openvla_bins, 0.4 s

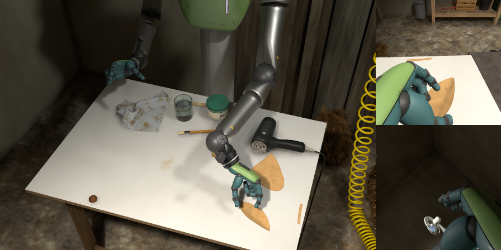R -219 -174 1623, 36 52 -77, -90 -2 -43, 96, tips 15 -12 123, 21 106 124, 4 106 125, -13 107 122, -28 104 102. L 191 254 1465, -2 99 16, -99 -4 13, 29, tips 15 -16 124, 15 -77 125, 6 -43 74, -10 -40 66, -21 -39 60. Camera 1287, -5 -70 -72

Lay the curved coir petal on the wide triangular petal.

128 128 128 128 128 128 255 128 128 128 128 128 128 128 128 128 128 128 128 128 128 128 128 133 130 128 128 128 76 128 128 128 128 128 128 128 128 128 128 128 128 128 128 128
